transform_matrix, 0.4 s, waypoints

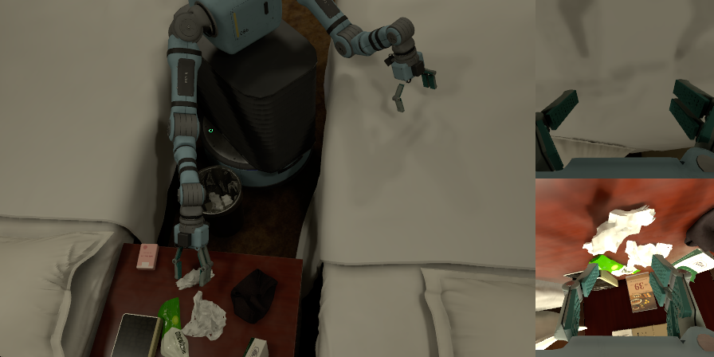R 575 -609 611, 53 -52 -67, 79 59 18, 72. L 583 243 699, 45 5 -89, -4 100 3, 120. Camera 1099 -629 1837, -44 26 -86, 61 79 -8
right matrix: -0.301 0.791 0.533 0.575 0.622 0.586 -0.519 -0.609 -0.723 0.175 -0.669 0.611; gripper: 0.072
left matrix: -0.894 -0.044 0.447 0.583 -0.024 0.998 0.049 0.243 -0.448 0.033 -0.893 0.699; gripper: 0.120

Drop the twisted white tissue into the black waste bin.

right matrix: -0.302 0.791 0.532 0.575 0.622 0.586 -0.519 -0.608 -0.722 0.175 -0.669 0.603
left matrix: -0.894 -0.044 0.446 0.582 -0.024 0.998 0.049 0.243 -0.447 0.033 -0.894 0.691
